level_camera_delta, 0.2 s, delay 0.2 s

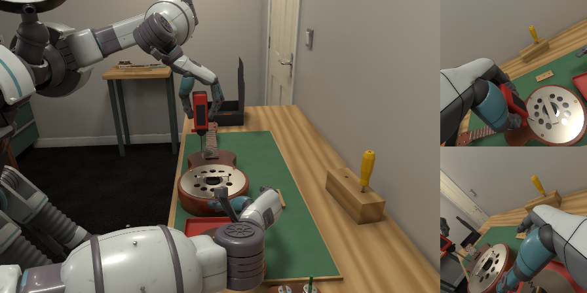R 38 434 635, -39 34 86, 91 0 41, 80, tips 21 -11 152, 21 126 154, 9 54 93. L -60 311 893, -1 100 0, -98 -1 -19, 36, tips 16 -26 153, 30 -81 155, 7 -84 155. Base. Camera 585, -1 43 90, 100 2 0

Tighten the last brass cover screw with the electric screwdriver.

R500500500500500500499i500499500m500500499 L567501502499534499485t506473494i500516496m500510497 B500500500
